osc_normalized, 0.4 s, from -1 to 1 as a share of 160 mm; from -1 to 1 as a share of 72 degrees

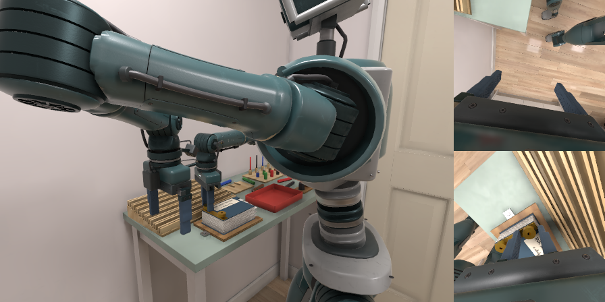R 357 -149 78, 0 -2 -100, 67 -74 2, 36. L 334 150 181, 0 0 -100, -87 49 0, 110. Base. Camera 62 627 452, 27 -93 -23, -96 -28 -1

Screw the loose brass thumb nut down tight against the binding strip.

[0.005, 0.002, -0.003, 0.000, 0.013, 0.696, 0.35, 0.000, 0.000, 0.000, 0.000, 0.000, 0.000, -1.00, 0.000, 0.000, 0.000]
